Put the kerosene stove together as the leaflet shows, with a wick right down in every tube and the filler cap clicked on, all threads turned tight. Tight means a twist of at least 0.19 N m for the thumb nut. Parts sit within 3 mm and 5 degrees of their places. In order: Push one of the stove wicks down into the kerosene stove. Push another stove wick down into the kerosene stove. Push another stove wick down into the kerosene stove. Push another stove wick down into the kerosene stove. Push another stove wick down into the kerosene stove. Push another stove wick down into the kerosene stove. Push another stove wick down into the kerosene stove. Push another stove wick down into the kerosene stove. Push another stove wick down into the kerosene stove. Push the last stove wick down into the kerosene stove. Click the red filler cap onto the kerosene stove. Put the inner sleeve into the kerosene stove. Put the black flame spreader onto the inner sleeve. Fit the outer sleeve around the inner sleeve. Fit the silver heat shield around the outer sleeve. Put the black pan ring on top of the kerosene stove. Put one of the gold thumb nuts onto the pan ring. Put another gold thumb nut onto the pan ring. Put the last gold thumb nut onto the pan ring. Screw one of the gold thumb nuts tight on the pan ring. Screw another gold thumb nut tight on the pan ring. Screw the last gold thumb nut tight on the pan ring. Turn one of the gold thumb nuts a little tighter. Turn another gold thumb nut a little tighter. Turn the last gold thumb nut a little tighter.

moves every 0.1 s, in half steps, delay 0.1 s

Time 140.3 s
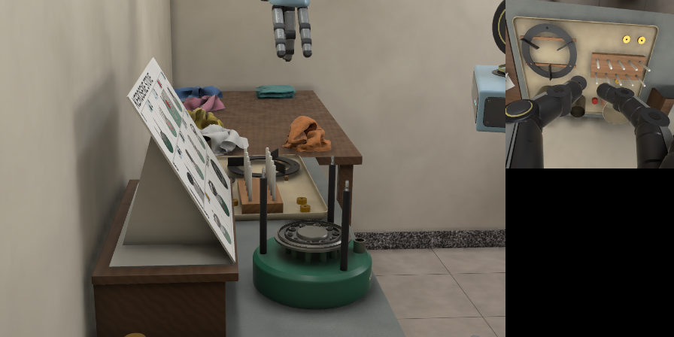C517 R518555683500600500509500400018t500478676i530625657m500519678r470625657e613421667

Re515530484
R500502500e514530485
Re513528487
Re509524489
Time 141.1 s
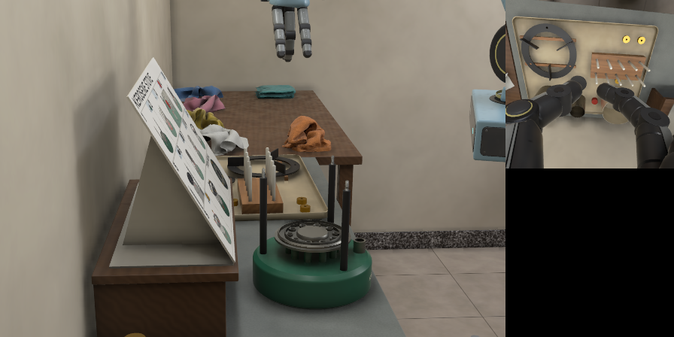C517 R518555683500600500509500400018t500478676i530625657m500519678r470625657e619432662

Re505514494
hold
Re502510497
hold
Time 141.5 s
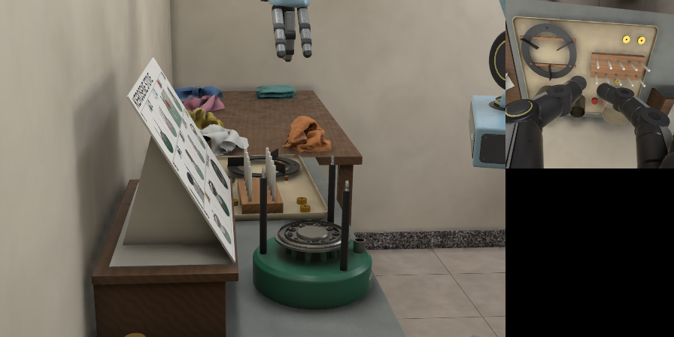C517 R518555683500600500509500400018t500478676i530625657m500519678r470625657e620435660

R500502500
hold
hold
hold
R497516480500508500500
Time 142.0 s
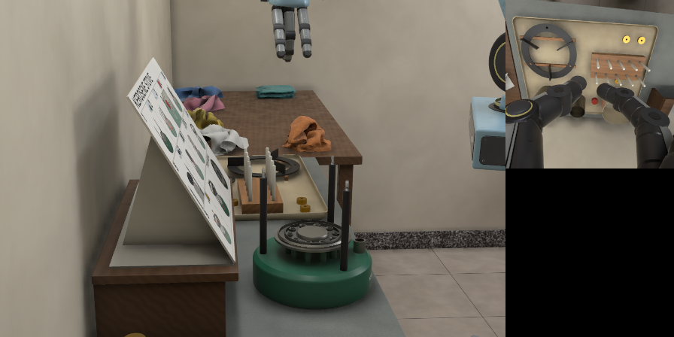C517 R518555683500600500509500400018t500478676i530625657m500519678r470625657e620436660

R492536458497518500500
R484556432497530500500
R480570414497538500500
R479578403496540502500
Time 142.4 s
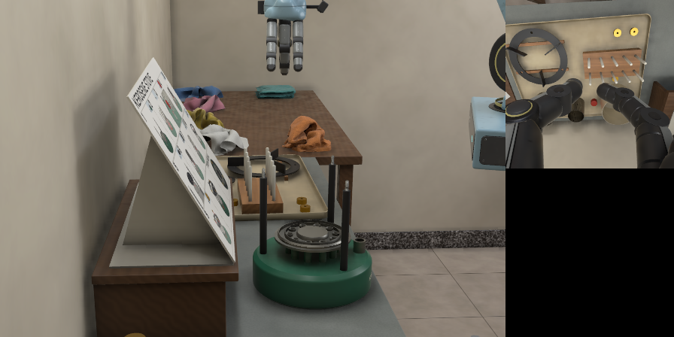C517 R516564672500600499492499400018t500478676i530625657m500519678r470625657e616437660

R480580401496540502500
R482580403496542502500
R482578403495540504500
R481576410495538504500
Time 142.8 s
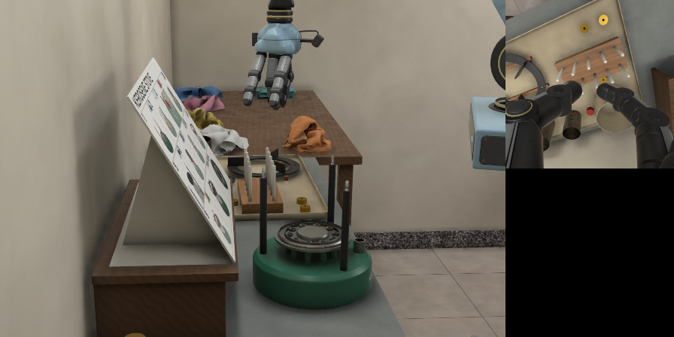C517 R512581651499600496462496408018t500478676i530625657m500519678r470625657e605440659

R484574422496532502500
R489560446498522503500
R495544471498512503500
R500532487499506502500
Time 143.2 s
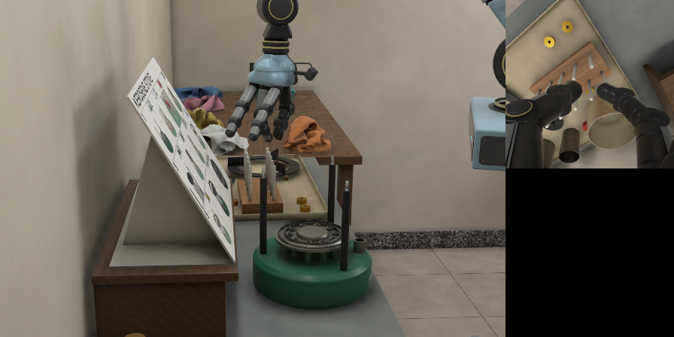C517 R509595637497600495443494418018t500478676i530625657m500519678r470625657e593444655

R498530493
R496530495499502502500
R500528497
R501528498
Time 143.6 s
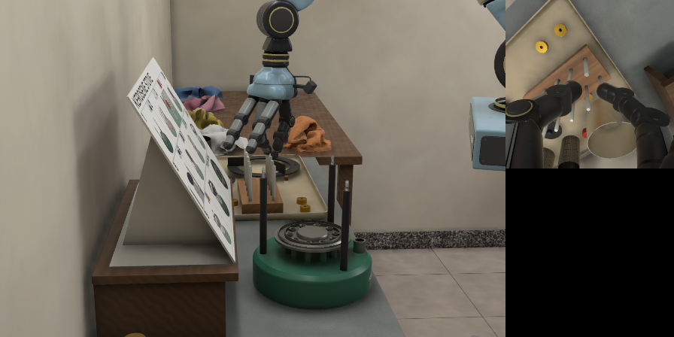C517 R509602635496600494441493419018t500478676i530625657m500519678r470625657e588447656

R501528498
R500518500
hold
hold
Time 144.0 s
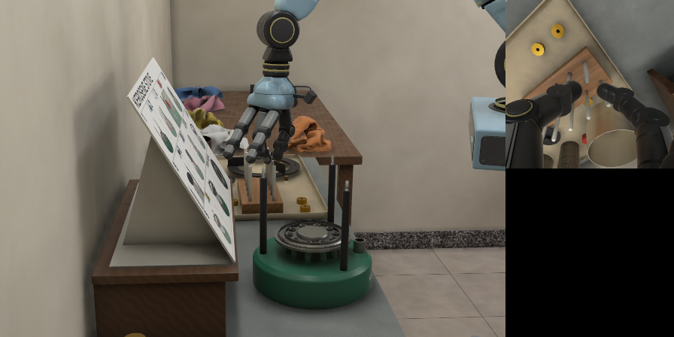C517 R509607635496600494441493419018t500478676i530625657m500519678r470625657e584449656

hold
R503512500
R506526499t500502500m500499500e489514501
R504532498t500502499i500499501m500497499r500499501e483516502
R501526498502500501500t500505498i500494505m500492497r500494505e484514501
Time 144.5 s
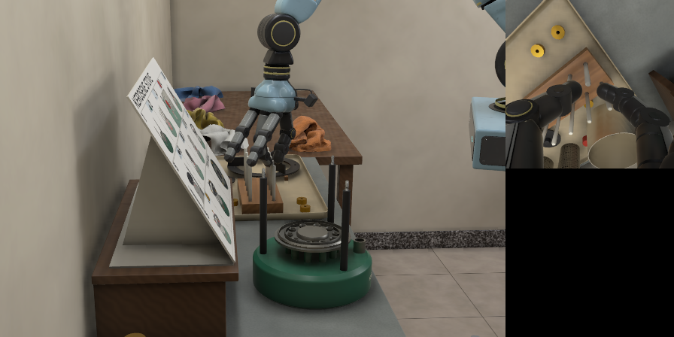C517 R509609635496600494441493419017t500478676i530625657m500519678r470625657e583451656

R501516498t500503500i500500501m500498500r500500501
Rt500503501i500501499m500498501r500501499
Rt500502501m500499502
Rt500504501m500497501
